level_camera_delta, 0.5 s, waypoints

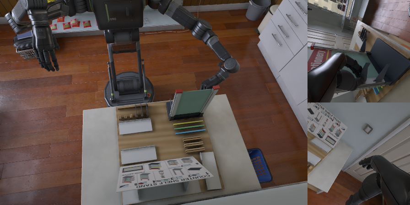R -388 664 574, 0 100 0, 15 0 -99, 96, tips 15 -12 123, 21 106 124, 4 106 125, -13 107 122, -28 104 102. L 346 979 585, -2 85 -53, 100 6 5, 2, tips 16 -39 124, 24 -57 126, 8 -55 125, -10 -43 56, -22 -42 51. Base. Camera 1981, 4 88 48, 100 -4 0

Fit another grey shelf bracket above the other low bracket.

R500500500501500500500 L500500499500500500510t499506500i500496500m499494500r500502505l500502505 B500500500
